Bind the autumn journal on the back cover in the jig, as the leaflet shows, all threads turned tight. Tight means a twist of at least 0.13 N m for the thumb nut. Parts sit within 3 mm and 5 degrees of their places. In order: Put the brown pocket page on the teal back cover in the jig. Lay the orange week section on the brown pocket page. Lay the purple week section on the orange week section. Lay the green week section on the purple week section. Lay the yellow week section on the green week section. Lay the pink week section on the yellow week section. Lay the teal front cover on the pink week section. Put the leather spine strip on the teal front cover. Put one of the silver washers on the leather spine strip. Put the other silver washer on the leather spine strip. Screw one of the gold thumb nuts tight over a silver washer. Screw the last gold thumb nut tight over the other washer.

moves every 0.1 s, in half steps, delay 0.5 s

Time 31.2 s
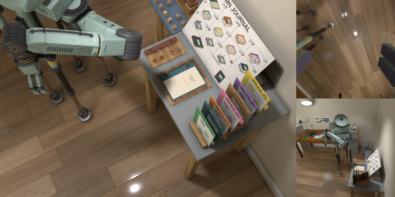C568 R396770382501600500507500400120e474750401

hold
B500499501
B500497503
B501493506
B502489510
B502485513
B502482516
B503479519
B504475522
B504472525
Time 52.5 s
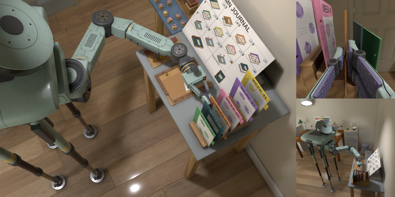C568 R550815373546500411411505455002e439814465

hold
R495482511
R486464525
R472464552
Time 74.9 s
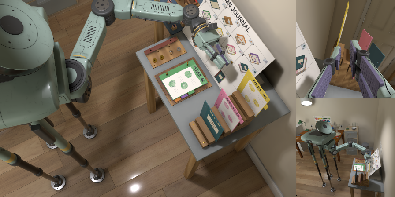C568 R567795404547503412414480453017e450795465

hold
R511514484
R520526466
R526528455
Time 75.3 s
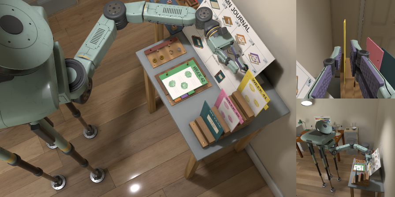C568 R574788397546500411411499454017e456795462

R524518459499500502500
R514506475
R505502491
hold
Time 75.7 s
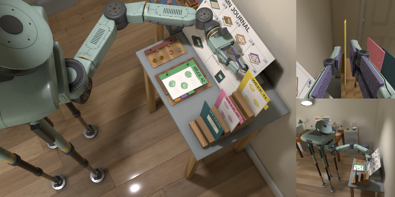C568 R576790395546500411411499454017e459796461

R500500500500500500483
hold
hold
hold
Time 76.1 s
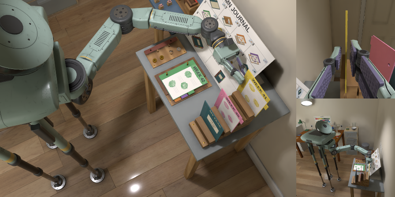C568 R580793389546500411411498454017e462798459

hold
hold
hold
hold
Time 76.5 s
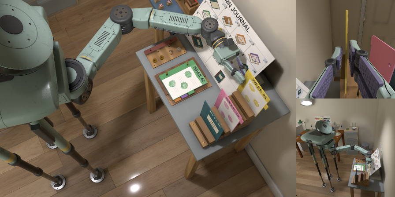C568 R580793389546500411411498454006e463798459

hold
hold
R494478513
R485460531
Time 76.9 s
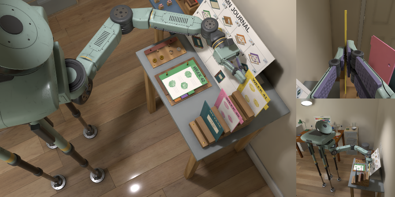C568 R580793388546500411411498454002e463798459

R467460561e461476520
R453480588e449484525
R445492603e441498524
R441500608e439504522
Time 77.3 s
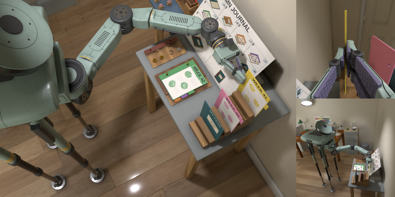C568 R579792389546500411411497454002e462797459

R436512604495500509500e438502519
R433526593491498522500e436500519
R432552561483496543500e430496517
R431578536474494561500e423490515
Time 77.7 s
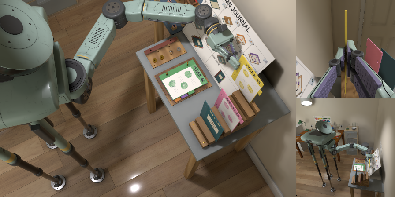C568 R571786406546500411411498454002e452793464

R432588520469494570500
R432588518470494573500
R432588518470494573500
R432590518470494573500e452468501
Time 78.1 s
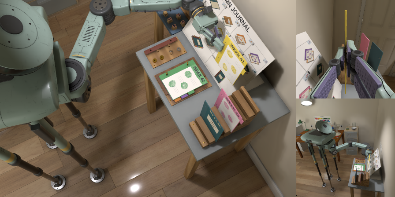C568 R557792424548503412414481452002e438793468

R433590514471494571500
R438590513473494569500
R443592508475494564500
R451590504477496558500
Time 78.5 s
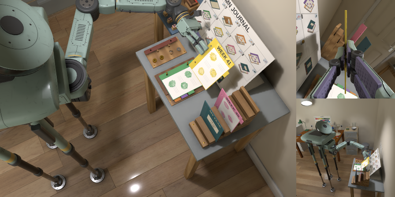C568 R543810429550509414440432458002e424790470

R462578501482496547500e508496500
R475558501488498534500
R485532500495500517500
R496510499498500506500
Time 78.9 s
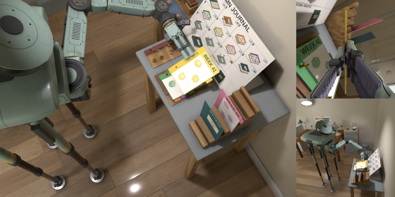C568 R530829431548516414484405473002e417786470

hold
hold
R501506498501500498500
R501512496
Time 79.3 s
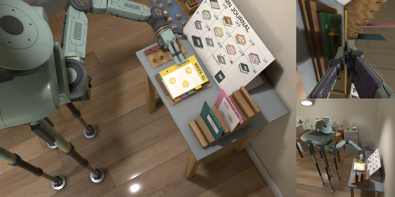C568 R524842432546519413509402483002e418786470

R501512496
R501510498
R500508500
R500506500502502501500
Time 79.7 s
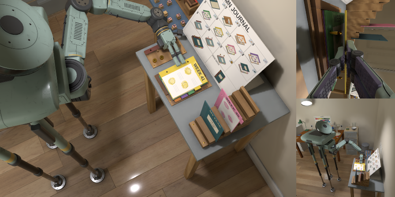C568 R524843431546520413510402483002e418786470

hold
hold
R499496502
R499488504501500502500
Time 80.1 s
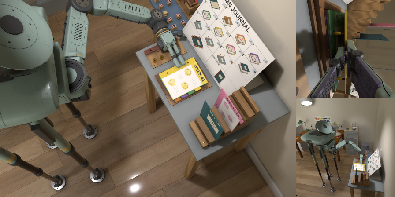C568 R524844431546518413509402484002e418788470

R499486504
hold
hold
hold
R498506499501500498500
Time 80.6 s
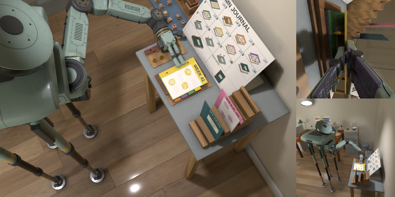C568 R524843431545519413509402483002e418787470

R499510498
R501512498
R500510500
R500508500
hold
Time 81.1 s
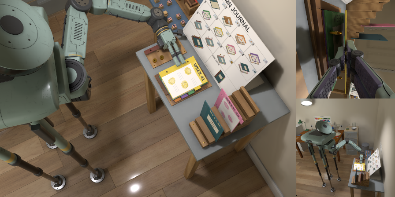C568 R524842432545519413510402483002e418787470

R500502500
hold
R500502500502500501510
R500500500502500501508
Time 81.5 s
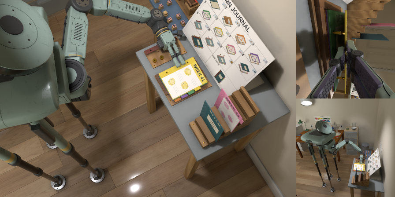C568 R523844431546519413509402484002e418789470

hold
hold
R499500502
R494498513
R487490523501502498504
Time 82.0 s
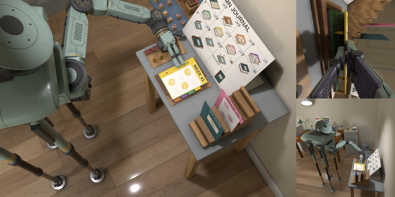C568 R523845431546519413509402483004e418789470

R489474524504502487500e490488499
R495456517510502474500e480486498
R505436504516504459500e471496498
R516424488521506448500e471504498
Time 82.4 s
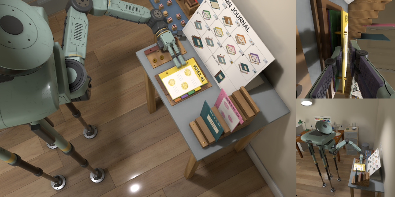C568 R523845432546519413509402483014e418788470

R530430461523506444500e484516499
R543442438523506442500e499526502
R552452421523506442500e516534503
R554458416523506442500e527542502
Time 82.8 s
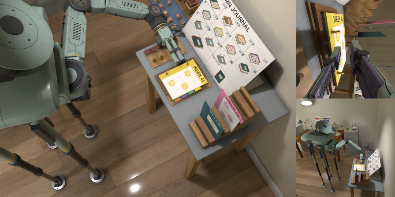C568 R522838436547518413496403478018e414786470

R555458412523506442500e531548501
R555456412521504442500e540546499
R554460414521504444500
R555458412523506444500
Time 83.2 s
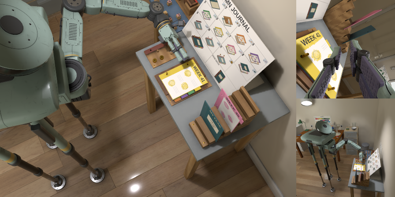C568 R529824426549513414457417464018e414790470

R554460416522504446500
R550464423519504449500
R539470437516504459500
R528480454511502470500
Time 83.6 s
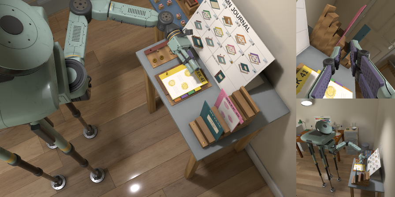C568 R540815408549506413427449455018e422800470

R515488477504500485500
R507496492
hold
R500502500500500500500
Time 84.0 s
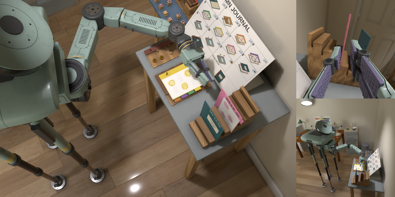C568 R551807391547501412412488454018e436807467

R501504496
R509514482e513498498
R518524466e527504493
R523524457e534510489
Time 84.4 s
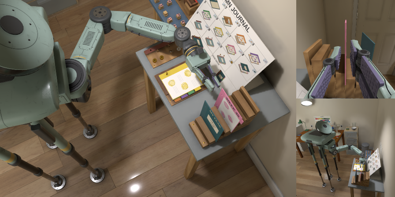C568 R553805387546500411411498454018e438809466

R521518458
R514508475502500501500
R505502491
hold
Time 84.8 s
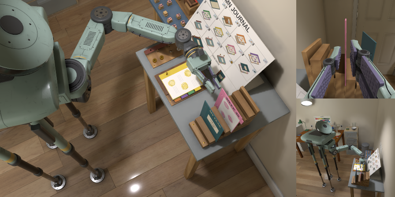C568 R555807383546500411411498454018e441809466

R498500499500500500482
hold
hold
hold
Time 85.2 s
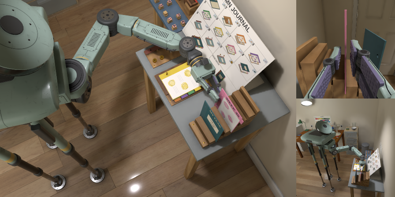C568 R558810377546500411411498454018e446810464

hold
hold
hold
hold
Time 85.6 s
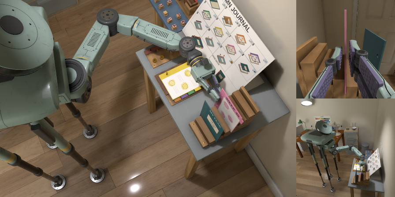C568 R558810377546500411411498454005e446810464

hold
hold
R494478513
R485460531
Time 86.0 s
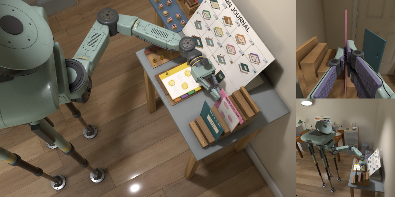C568 R558810377546500411411498454002e446810464

R467462561
R454478585
R447490603e425498514
R444498606498500501500e428496510
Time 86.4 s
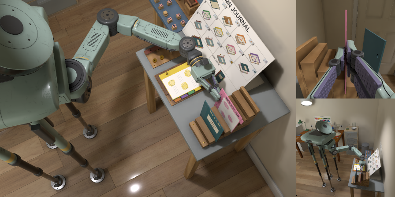C568 R558808378546500411411498454002e445809465

R444506606495500509500
R444516600492500521500
R453530576484498541500
R461544553474494559500e457460504
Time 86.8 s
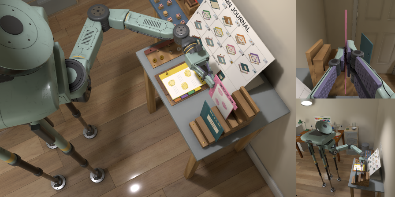C568 R549803394546501411411498454002e433806468

R468552539469494570500
R470552537470494573500
R471552535470494573500
R469552535471492571500e489448501
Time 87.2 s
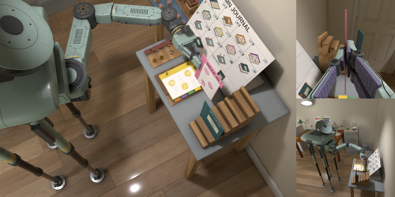C568 R538806414547502412414482453002e419804469

R471554533473492569500
R471560533473494569500
R476572524475496564500
R480580519476494560500
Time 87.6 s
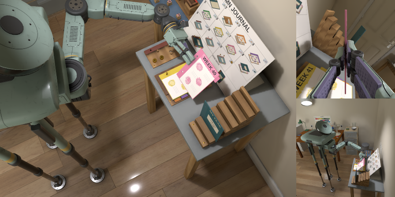C568 R532817422549508413439432459002e413794470

R486574513482496547500e525498501
R489558509486496533500e525500501
R494534505492498519500e516502501
R498512501e504502501
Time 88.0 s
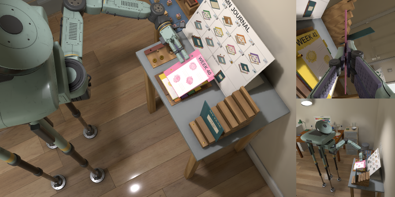C568 R526830429548515413482405473002e414786470

hold
hold
R501508498
R502512499
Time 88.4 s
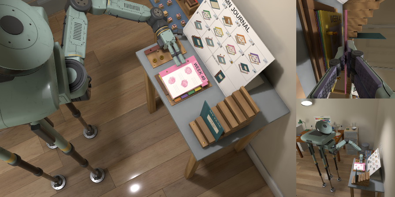C568 R524842431546518413508402484002e418787470

R502512499
R500512500
hold
hold
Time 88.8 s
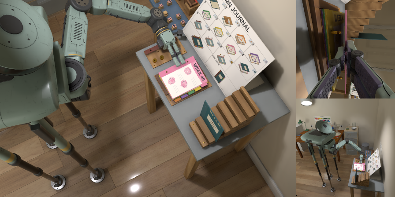C568 R523843431545519413508402483002e418787470

hold
hold
R500502500502500501510
R500502500502500501506
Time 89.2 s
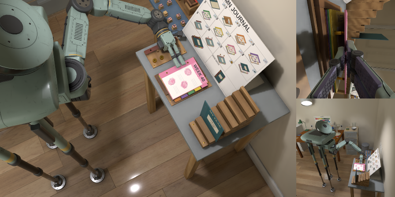C568 R524845431545517413508402485002e418789470

hold
hold
R499500502
R494496513
R489486524502500499506
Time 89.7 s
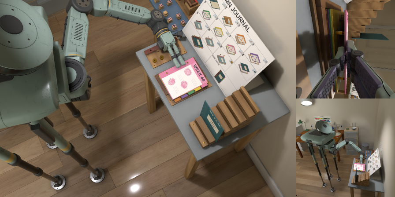C568 R523845431545517413508402484004e418789470

R485466523506502485500
R484446512513504468500
R491432489520506452500
R501426467524506440500e456506495
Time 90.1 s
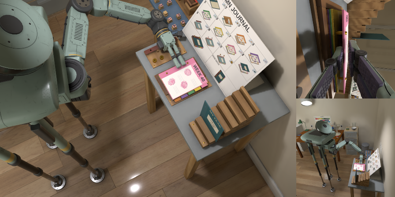C568 R523845431545518413508402484011e418789470

R517442434525506435500e473522498
R529460407526506433500
R538470390528508433500
R541474389528506433500
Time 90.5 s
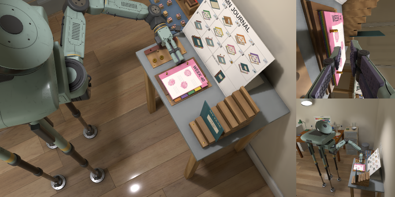C568 R520837435547517413493403477018e411787470

R541474387526506433500e530568498
R539474388525506435500
R540474385525506435500
R538476392524506438500
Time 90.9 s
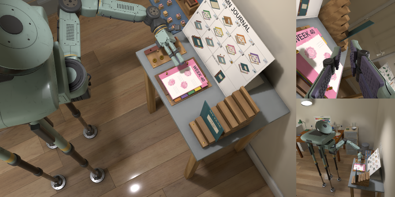C568 R524826419549511414449423462018e408795469

R532482413521504450500
R523486436515504463500
R513494464508502479500
hold
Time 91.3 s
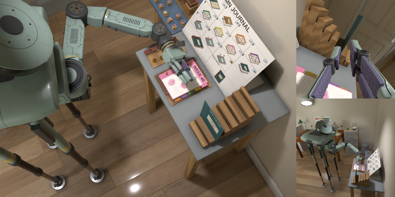C568 R533820396548504413419464454018e417809468

hold
hold
hold
R509514482
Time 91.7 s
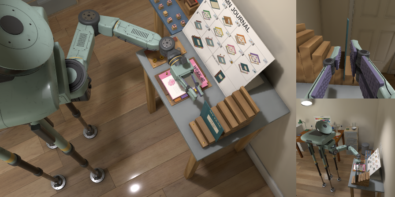C568 R538816379546500411411499454018e426816466

R519524464e531510494
R524524455e540510493
R522514461e535508494
R514506475e522504496
hold
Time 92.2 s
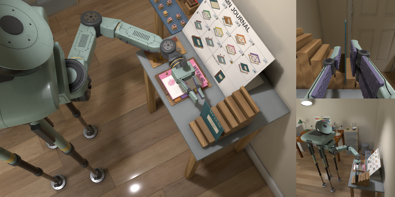C568 R539816379546500411411500454018e427817466

hold
R499500502499500502482
hold
R500502500500500500500
